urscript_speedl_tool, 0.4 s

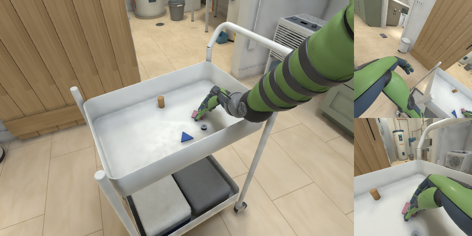R 56 471 514, -57 79 23, 28 -8 96, 16, tips 16 17 147, 15 60 143, 7 36 74. L -224 251 79, 36 61 71, 93 -18 -32, 118, tips 15 27 141, 23 -110 144, 6 -110 144. Camera 1171, -3 69 72, 100 5 0

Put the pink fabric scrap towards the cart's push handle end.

speedl(in_tool([0.016, 0.050, -0.064, 0.00, 0.00, 0.00]), a=5) # right
rq_move(253) # right
set_thumb([-0.001, -0.017, 0.000]) # right
set_index([-0.003, 0.011, 0.005]) # right
set_middle([-0.002, 0.002, -0.010]) # right
speedl(in_tool([0.000, 0.000, 0.000, 0.00, 0.00, 0.00]), a=5) # left
rq_move(0) # left
set_thumb([0.000, 0.000, 0.000]) # left
set_index([0.000, 0.000, 0.000]) # left
set_middle([0.000, 0.000, 0.000]) # left
